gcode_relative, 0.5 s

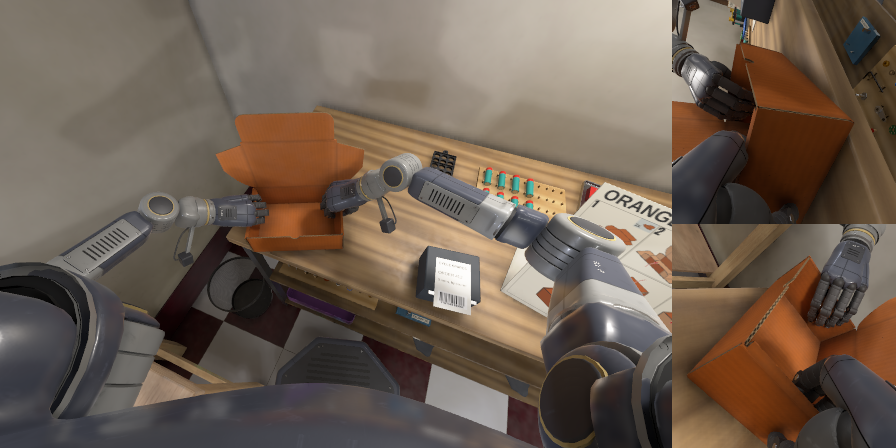R 488 35 34, 25 6 -97, -15 99 2, 13, tips 15 37 121, 21 65 124, 5 65 124, -12 65 122, -27 67 110. L 460 267 27, 58 -5 -81, -3 100 -9, 4, tips 15 -41 121, 21 -60 125, 4 -61 125, -13 -60 122, -28 -61 109. Base. Head 6 59. Camera 99 7 631, 51 5 -86, 10 -99 0

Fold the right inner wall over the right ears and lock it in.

T1 G91 G1 X0.5 Y-2.8 Z1.3 A4.2 B0.4 C1.1 S0.6
T1 M100 (thumb) -0.2 -0.7 1.2
T1 M100 (index) -0.6 -5.3 -1.6
T1 M100 (middle) -0.6 -5.2 -1.1
T1 M100 (ring) 0.8 -8.0 -2.4
T1 M100 (little) -0.1 -3.9 0.0
T2 G91 G1 X0.0 Y0.0 Z0.0 A0.0 B0.0 C0.0 S0.0
